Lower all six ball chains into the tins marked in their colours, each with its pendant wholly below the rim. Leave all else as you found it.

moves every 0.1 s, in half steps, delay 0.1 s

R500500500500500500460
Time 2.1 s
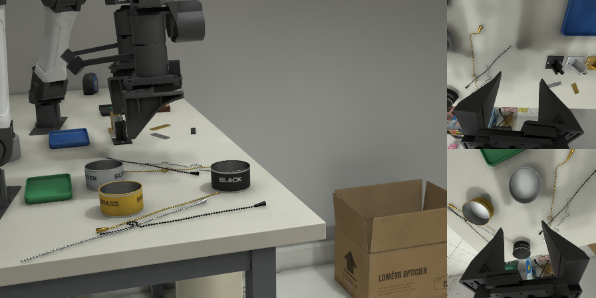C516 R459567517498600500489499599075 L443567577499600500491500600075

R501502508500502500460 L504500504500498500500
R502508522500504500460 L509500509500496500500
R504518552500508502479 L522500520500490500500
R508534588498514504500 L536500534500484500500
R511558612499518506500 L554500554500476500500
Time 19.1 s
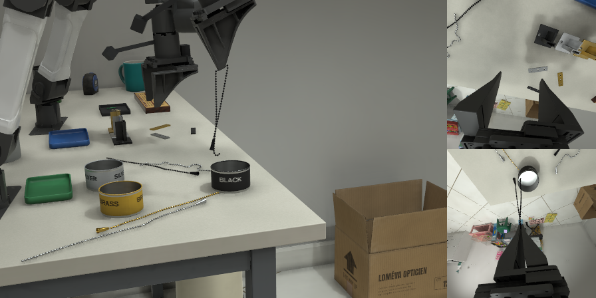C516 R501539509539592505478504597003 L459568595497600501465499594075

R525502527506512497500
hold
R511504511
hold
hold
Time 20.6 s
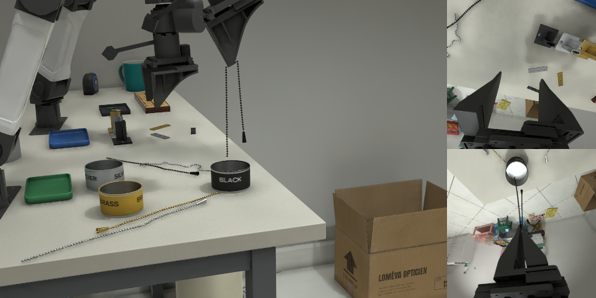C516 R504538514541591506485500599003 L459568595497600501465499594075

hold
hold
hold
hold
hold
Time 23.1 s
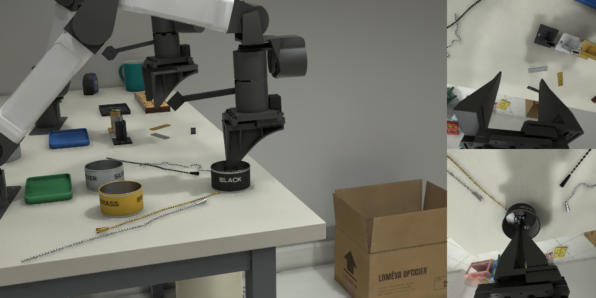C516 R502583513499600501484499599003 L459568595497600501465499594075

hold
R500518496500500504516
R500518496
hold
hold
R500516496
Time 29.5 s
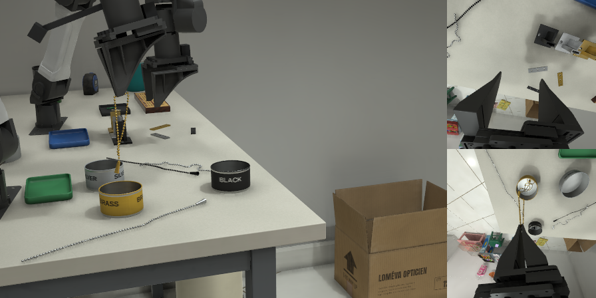C516 R460545488520598498456511589003 L459568595497600501465499594075

R483500496
hold
hold
hold
hold
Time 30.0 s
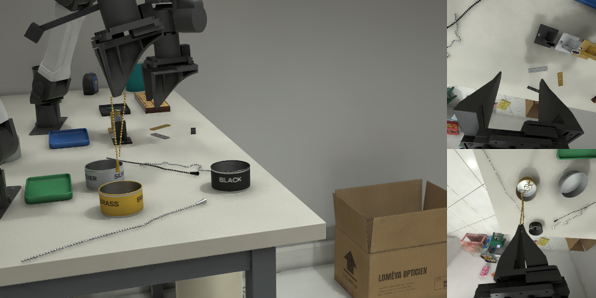C516 R459545488520598498458511590003 L459568595497600501465499594075

hold
hold
hold
hold
hold
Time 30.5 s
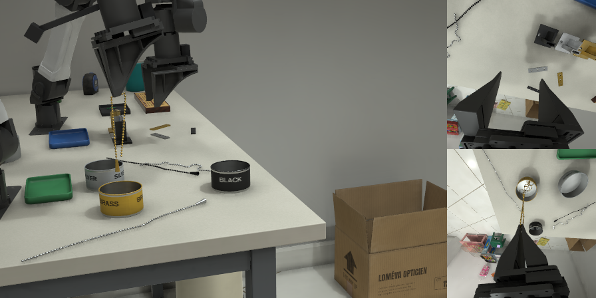C516 R459545488520598498458511590003 L459568595497600501465499594075

hold
hold
hold
hold
hold
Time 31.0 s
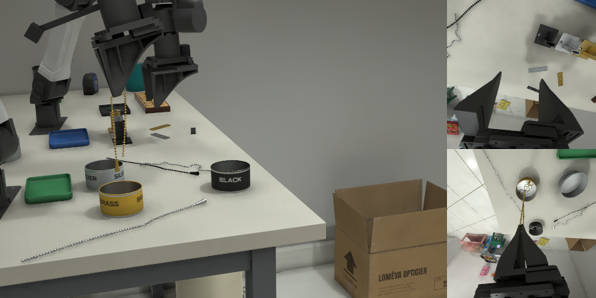C516 R459545488520598498458511590003 L459568595497600501465499594075

hold
hold
R485510496
R483522496500504504500
R483546496501504508500
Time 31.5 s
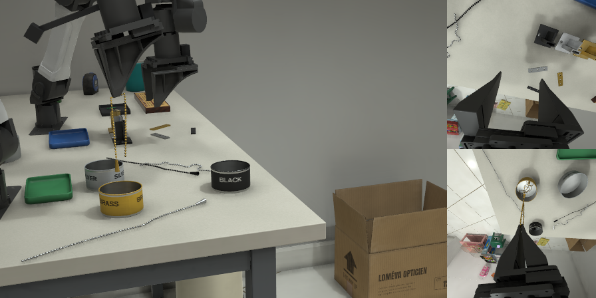C516 R458546488519598498458510590003 L459568595497600501465499594075

R490570497501504510500
R496598496504502514500
R502622496504502516500
R507636495504500516500
R514646496506500515500
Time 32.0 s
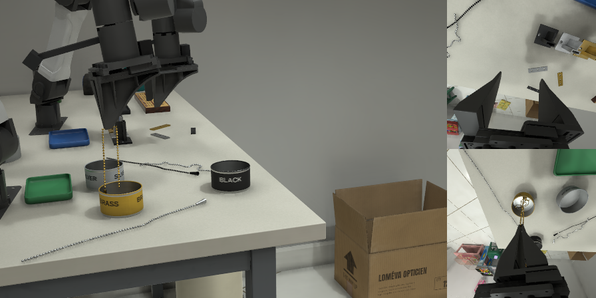C516 R454560488509600499458504590003 L459568595497600501465499594075

R518638498506498513500
R520620498505498509500
R520592498504498504500
R520566498504498500500
R516542496
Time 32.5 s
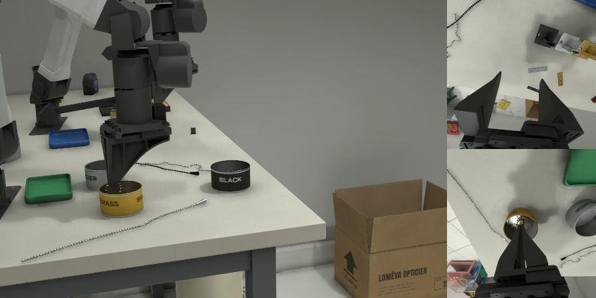C516 R454582488496600501457497590003 L459568595497600501465499594075

R512526497
hold
hold
hold
hold
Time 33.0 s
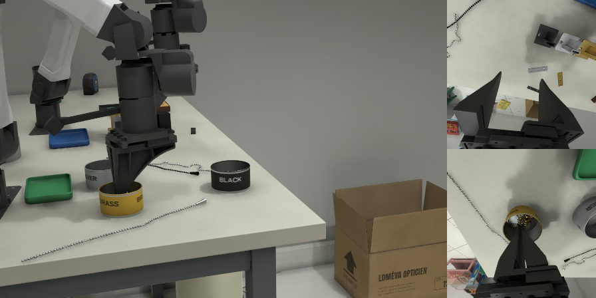C516 R457585488499600502457498590003 L459568595497600501465499594075

hold
hold
hold
hold
hold
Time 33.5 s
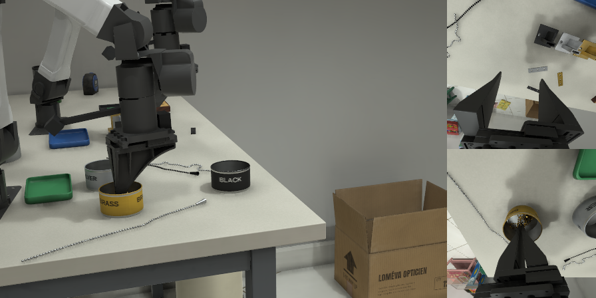C516 R457585488499600502457498590003 L459568595497600501465499594075

hold
hold
hold
hold
hold
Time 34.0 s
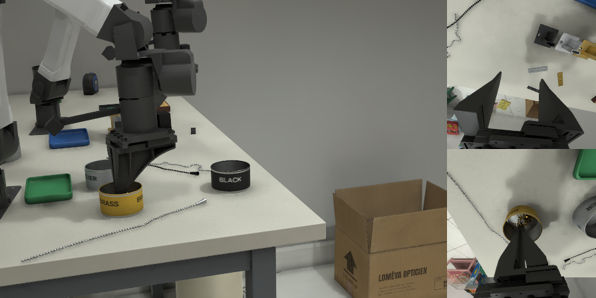C516 R457585488499600502457498590003 L459568595497600501465499594075

hold
hold
hold
hold
R494510499502500504519
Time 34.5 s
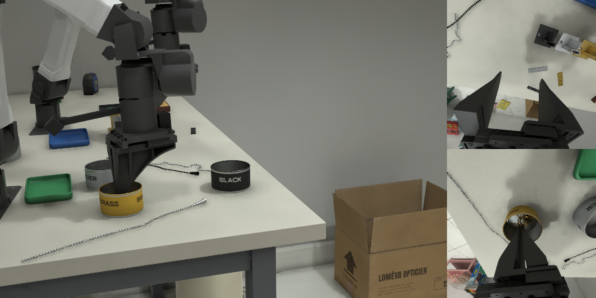C516 R457585488499600502457498590003 L459568595497600501465499594075

hold
hold
hold
R494506501
R494490499
R496470496
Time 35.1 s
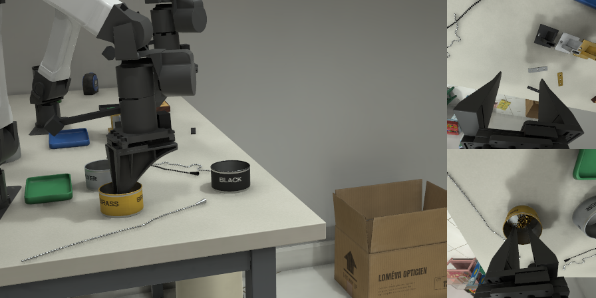C516 R457585488499600502457498590022 L459568595497600501465499594075

R498444484502496504500
R508424467502492500500
R519434433502486498500
R522462409502480500500
R516502397502474502500
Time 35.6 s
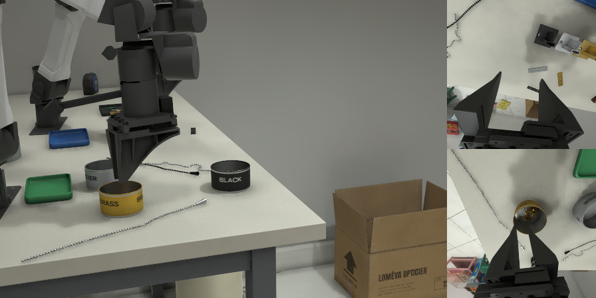C516 R459576481500600502455499589022 L459568595497600501465499594075

R515538404502472504500
R512554430502474504500
R515550454502478500500
R513536476
R507526489
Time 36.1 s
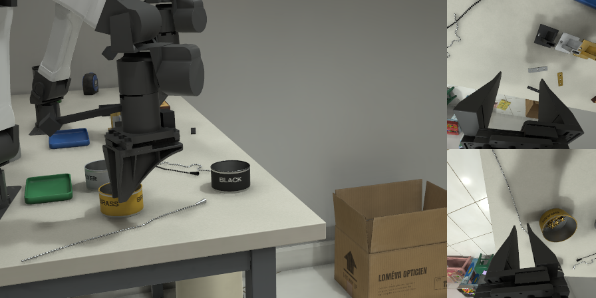C516 R461581468498600502447497585022 L459568595497600501465499594075

hold
R500516496502496502500
hold
R496518498
R494528497
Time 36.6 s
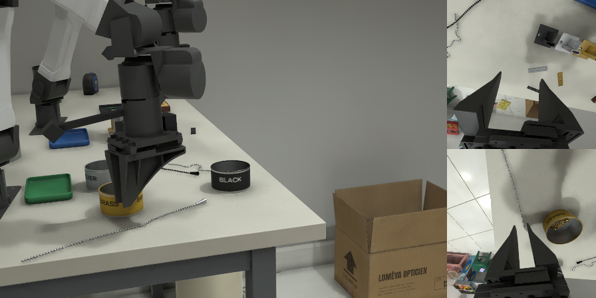C516 R462582467500600502444498583022 L459568595497600501465499594075

R492540497
R489550495
R489556495
R493552495
R497546494
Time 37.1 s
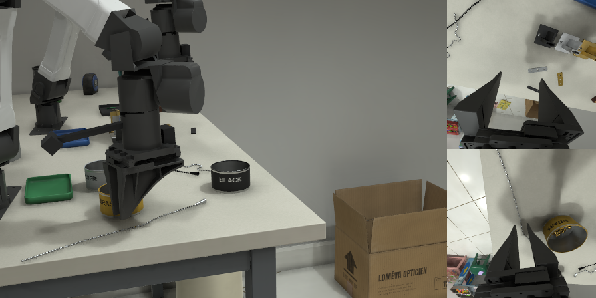C516 R460588467498600503444497583022 L459568595497600501465499594075

R502542496
R502538496
R502538496
R500538498
R498532498
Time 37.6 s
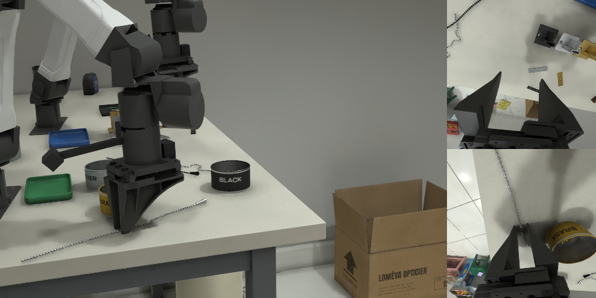C516 R461592467498600502444497583022 L459568595497600501465499594075

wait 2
R498532498502500502484
hold
R500532496500500500500
hold
R500530496
R500520496498500498500
R500504496498500496500
R499476494495500493500
R501440494492500487500
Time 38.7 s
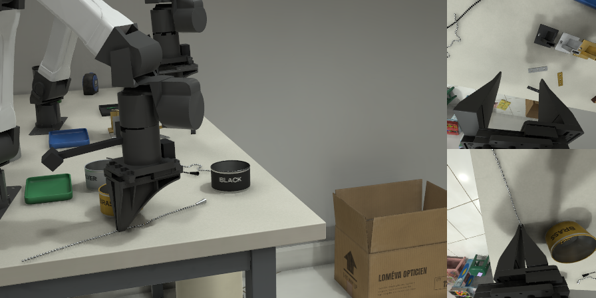C516 R460592467498600503444497583003 L459568595497600501465499594075

R501398494490500481500
R499360494485500478500
R503336494485500476500
R502328496485500478500
R492332503486500481500
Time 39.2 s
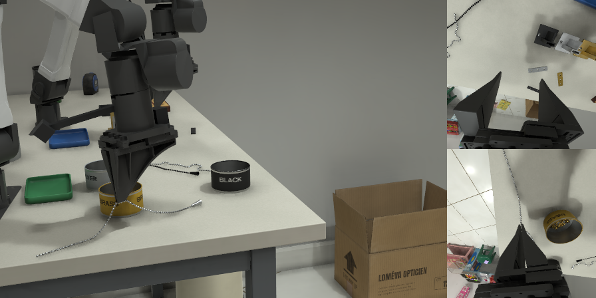C516 R463574466512599497444510583003 L459568595497600501465499594075

R481340512488500485500
R471350527492500487500
R467364542497502488500
R461390561501504490500
R455420580507506495500
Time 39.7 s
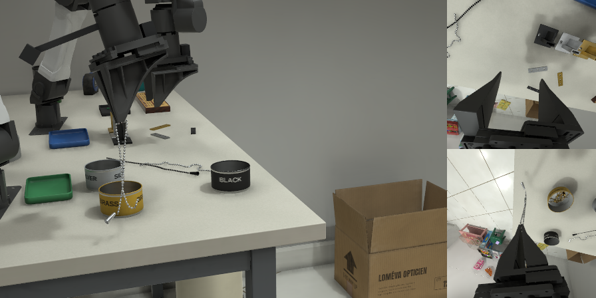C516 R464548468526596491446523581003 L459568595497600501465499594075

R449452600514508498500
R445474617520510500500
R444486631524514499500
R442492642528516497500
R440500646530518499500
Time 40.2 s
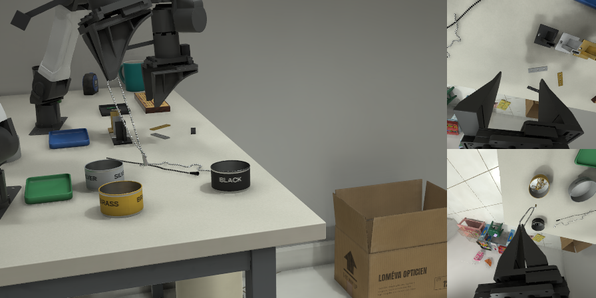C516 R458538485531595497446521582003 L459568595497600501465499594075

R439506640532520502500
R448506627530522503500
R454506610527522503500
R462504593522520501500
R472504574518518500500
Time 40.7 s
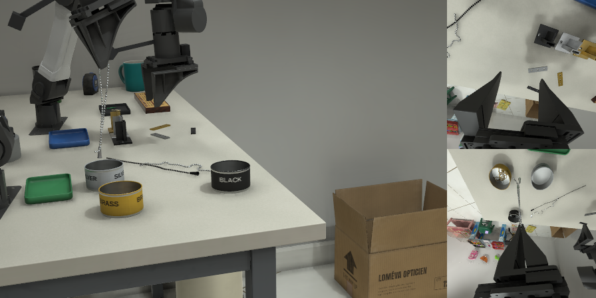C516 R449537511532594512448507585003 L459568595497600501465499594075

R482502554514518498500
R490502535
R496502521
hold
hold
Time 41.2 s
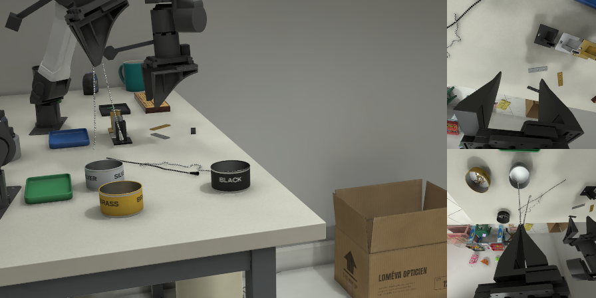C516 R446537520532593517453501588003 L459568595497600501465499594075

R502502502502504498500
hold
hold
hold
hold
